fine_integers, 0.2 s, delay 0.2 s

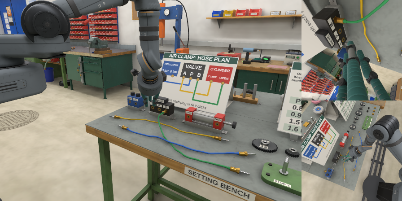R 578 -156 954, 54 37 -75, -60 -46 -66, 25. Camera -158 -671 1283, 77 54 -34, 57 -82 0
57810,-15585,95433,-22137,11119,-4421,2539

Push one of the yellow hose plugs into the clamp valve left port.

56498,-11413,95663,-23845,5773,-2450,2541
